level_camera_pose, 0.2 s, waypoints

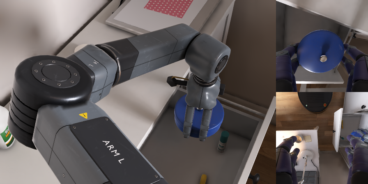R 423 517 378, 0 100 0, -87 0 49, 151, tips 22 -87 176, 22 87 176, -22 87 176, -22 -87 176. L 157 822 633, 4 99 16, 25 -16 95, 127, tips 22 74 177, 22 -72 178, -22 -73 178, -22 73 178. Camera 1629, -2 75 66, 100 2 0
R606629345500600500413500549151t500500500i500500500m500500500r500500500 L539706408504599516525484595127t500500500i500500500m500500500r500500500

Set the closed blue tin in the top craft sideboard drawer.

L539716408504599516525483595112t499479502i500532502m500534502r500467502
